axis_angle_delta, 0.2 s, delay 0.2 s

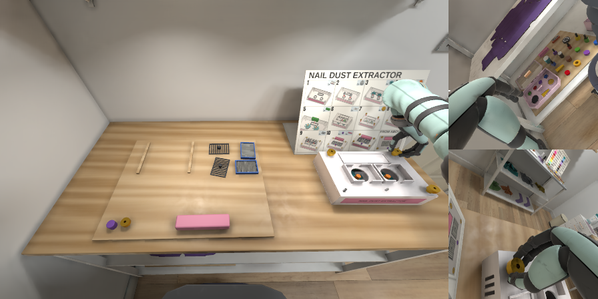R 543 -584 884, 0 0 -100, -66 -75 0, 16, tips 11 24 105, 20 54 105, 6 53 105. L 70 331 469, 0 0 -100, -100 0 0, 81, tips 13 10 103, 18 -89 104, 3 -89 105. Base. Head 0 38. Camera 172 0 1312, 66 0 -75, 0 -100 0

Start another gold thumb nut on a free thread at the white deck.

right position: 0.0 0.1 0.0; rotation: 0.00 0.01 -1.00 3.3; gripper: 0.1; thumb: 0.5 1.3 -0.3; index: -0.2 -0.9 -0.3; middle: 0.0 -0.4 -0.2
left position: 0.0 0.0 0.0; rotation: 1.00 -0.08 0.02 0.1
base: 0.0 0.0 0.0
